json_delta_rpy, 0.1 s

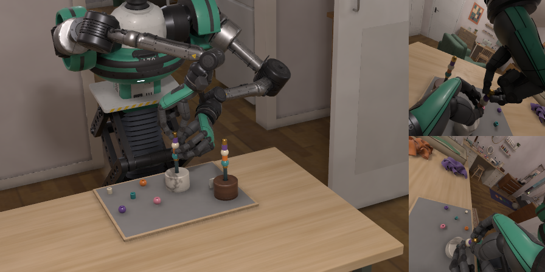R 536 -77 166, 0 1 -100, -48 -88 0, 4, tips 15 36 124, 23 56 125, 6 55 125, -10 43 56, -22 42 51. L 537 -71 115, 15 -89 -42, -99 -17 1, 8, tips 14 -34 124, 24 -56 126, 6 -58 125, -10 -43 56, -22 -42 51. Base. Camera 2057 -626 884, -84 35 -41, 40 91 -4

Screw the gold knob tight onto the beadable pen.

{"right": {"position": {"x": -0.4, "y": -0.2, "z": 0.1}, "rotation": {"roll": -0.2, "pitch": 0.0, "yaw": -0.4}, "grip": 0.00}, "left": {"grip": 0.00, "thumb": {"thumb_x": -0.1, "thumb_y": 0.9, "thumb_z": 0.9}}}
